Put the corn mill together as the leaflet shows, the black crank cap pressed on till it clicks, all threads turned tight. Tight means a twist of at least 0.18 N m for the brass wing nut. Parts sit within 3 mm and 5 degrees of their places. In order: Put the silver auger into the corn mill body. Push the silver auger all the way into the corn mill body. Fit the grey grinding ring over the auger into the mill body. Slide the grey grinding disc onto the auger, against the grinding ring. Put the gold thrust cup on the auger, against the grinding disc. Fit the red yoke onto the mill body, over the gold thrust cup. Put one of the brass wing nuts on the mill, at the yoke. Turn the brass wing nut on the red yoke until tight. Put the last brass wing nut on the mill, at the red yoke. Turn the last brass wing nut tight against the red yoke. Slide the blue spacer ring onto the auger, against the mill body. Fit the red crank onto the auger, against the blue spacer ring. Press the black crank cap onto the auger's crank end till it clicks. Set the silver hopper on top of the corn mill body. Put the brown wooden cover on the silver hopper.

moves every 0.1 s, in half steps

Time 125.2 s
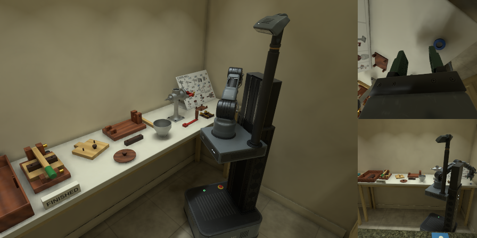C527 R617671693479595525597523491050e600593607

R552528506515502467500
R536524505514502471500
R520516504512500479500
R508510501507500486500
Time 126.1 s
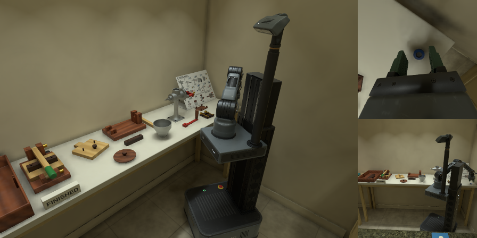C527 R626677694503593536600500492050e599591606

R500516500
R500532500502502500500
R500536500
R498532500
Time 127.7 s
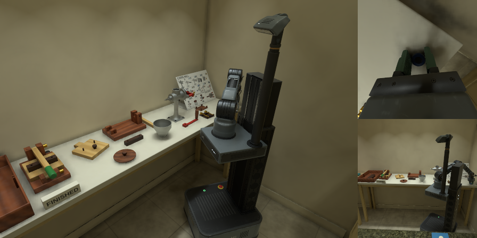C527 R626686694503593537600500491031e600595608

hold
hold
R498502500
R498490500498496498500
R496476496496492494500
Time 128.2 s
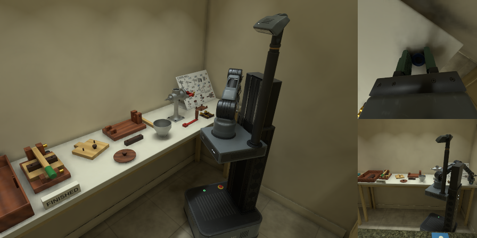C527 R626685694503593536600500492031e600595608

R495468488493486485500
R490470475490480479500
R483466465490478477500
R474460452490476477500
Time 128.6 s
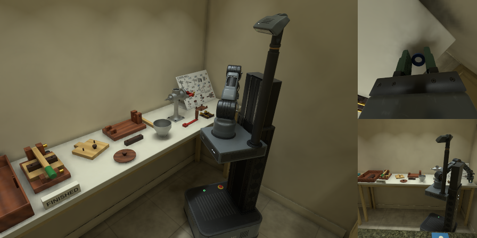C527 R623678689511594531599486507031e596587605

R466454441490476479500
R461452435490478479500
R455452428490478479500
R449452426490478479500
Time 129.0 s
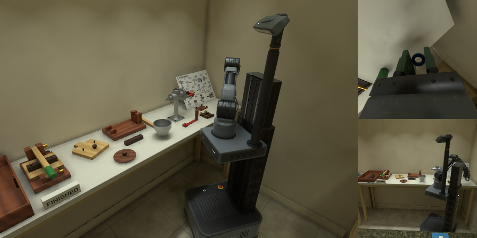C527 R615668675522594527592471526031e588573594

R447452426490480479500
R445454428489482481500
R443456428489482483500
R441458427491482483500
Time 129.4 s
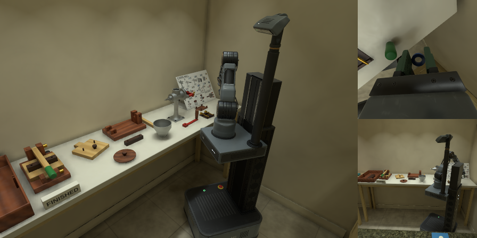C527 R603658659532591525582460541031e580562579

R437460427491482483500
R435462429491484483500
R435462431491484483500
R433464433491482483500
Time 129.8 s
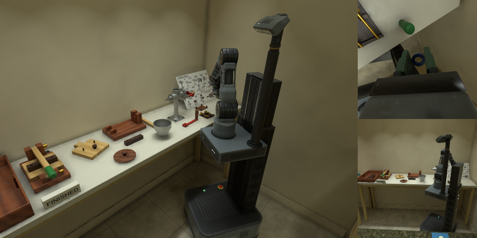C527 R588649643541588525569453554031e574555562

R431466433491484485500
R429468432491484485500
R427470434491484483500
R425472436491484483500
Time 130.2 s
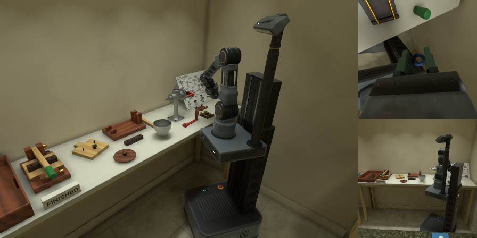C527 R573641628548584525555448566031e573553549

R422476440491482483500
R420478440491482483500
R416478441491484483500
R414480443489484483500
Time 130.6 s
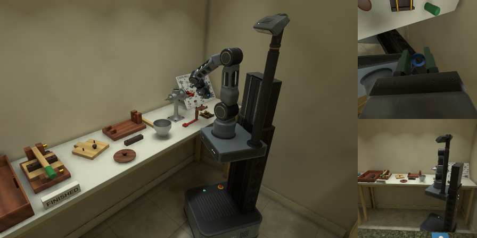C527 R555636615556578528538446575031e574553546

R414486447489482483500
R412488449489482483500
R409490451489482481500
R407494455491480481500
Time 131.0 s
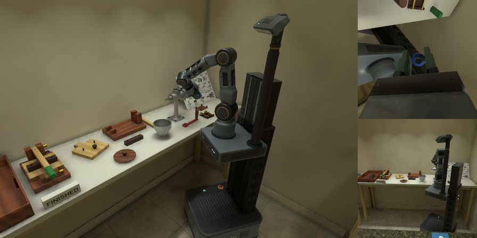C527 R536633604562572531519448583031e566554549

R405498459491480481500
R403500461489480481500
R402504465488480479500
R402506471490478477500
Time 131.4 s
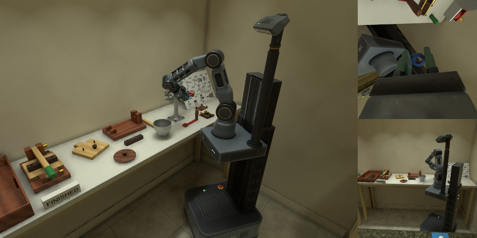C527 R515632595567565536498453588031e550558552

R401512476490476477500
R405516481490476477500
R411518489488476477500
R416520494488476477500
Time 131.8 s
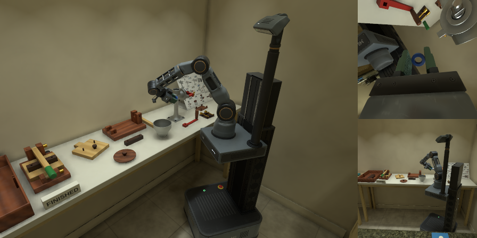C527 R494635591570556544474462589031e532567553

R424522500490476477500
R431524507490476477500
R441524512490476477500
R451522516490476477500
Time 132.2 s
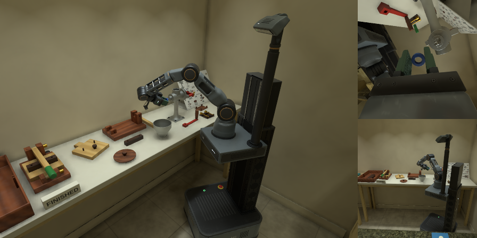C527 R479640593570547553452476585031e519579553

R462520519488476477500
R472518522488476477500
R484512521492476479500
R496508520493480481500
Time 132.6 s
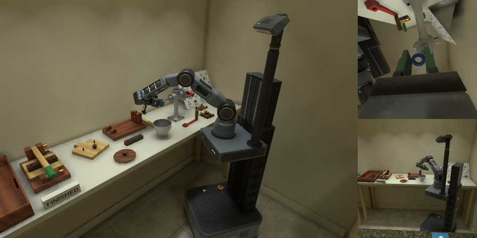C527 R473643597567540562435492576031e513585554

R503504516493486485500
R505502512495490492500
R504500504498494496500
hold
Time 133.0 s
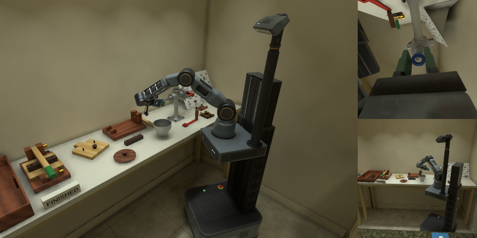C527 R474644600565537566428500570031e514584554

hold
hold
hold
R506500506
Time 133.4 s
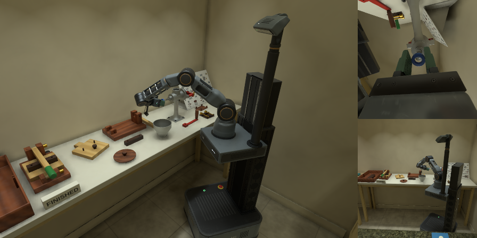C527 R474644600565537566428500570031e514584554

R513500513500500502500
R515500513
R511500511
R511500513
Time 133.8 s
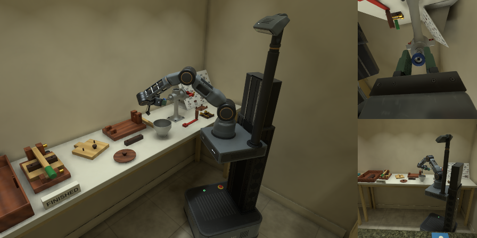C527 R477644603565537566429500570031e516583555

R515500517
R520500522
R522500524
R520498522
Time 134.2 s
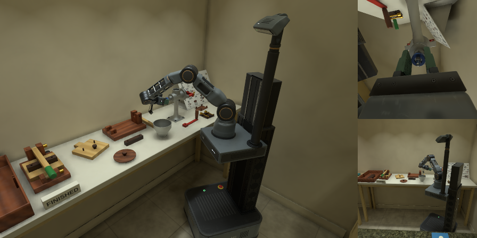C527 R481644608565537566429500570031e518580557

R519500517
R515500515
R509500511
R504500504
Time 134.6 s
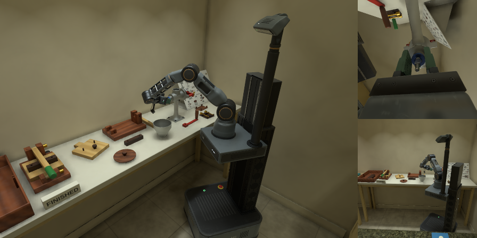C527 R484644610565537566429500570031e520579558

hold
hold
R500500500500500500519
hold
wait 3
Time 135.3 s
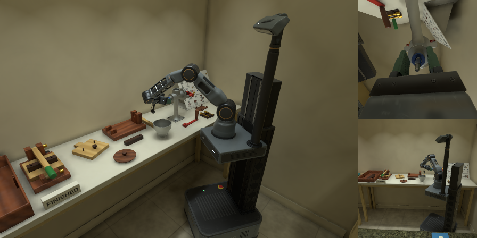C527 R484644610565537566429500570046e520579559

hold
R493500491
R480500478
R463500461498500502500
